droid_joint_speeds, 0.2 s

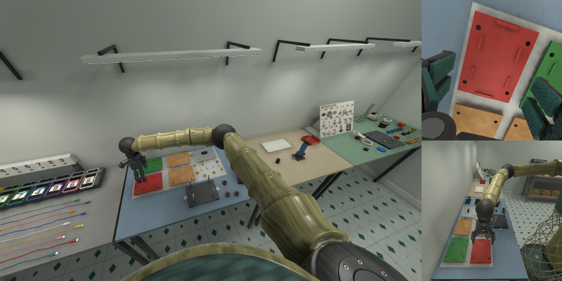R joints 82 7 84 78 84 81 -17, 764 194 132, 0 0 -100, 100 -2 0, 97. Torso joints 722. Base. Camera 131 -28 831, 73 -25 -64, -32 -95 0

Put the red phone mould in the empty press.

[-0.16, -0.05, -0.13, -0.13, -0.11, -0.19, -0.04, 0.13, 0.000, 0.000, 0.000, 0.00]
